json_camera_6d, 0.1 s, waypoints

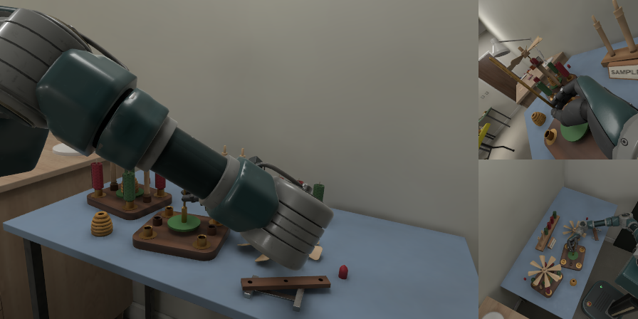R -128 91 862, -99 16 -6, -10 -29 95, 0, tips 15 39 124, 24 54 125, 6 54 125, -10 43 56, -22 42 51. Base. Camera 1248, 6 -96 -28
{"arm": {"position": [-0.128, 0.091, 0.862], "rotation": [-0.135, -0.944, -0.303, -0.103, -0.290, 0.951], "gripper": 0.000, "thumb": [0.015, 0.039, 0.124], "index": [0.024, 0.054, 0.125], "middle": [0.006, 0.054, 0.125], "ring": [-0.010, 0.043, 0.056], "little": [-0.022, 0.042, 0.051]}, "base": [0.000, 0.000, 0.000]}

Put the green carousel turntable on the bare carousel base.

{"arm": {"position": [-0.129, 0.102, 0.865], "rotation": [-0.143, -0.944, -0.297, -0.102, -0.284, 0.953], "gripper": 0.000, "thumb": [0.017, 0.053, 0.119], "index": [0.022, 0.046, 0.122], "middle": [0.005, 0.048, 0.122], "ring": [-0.010, 0.043, 0.056], "little": [-0.022, 0.042, 0.051]}, "base": [0.000, 0.000, 0.000]}
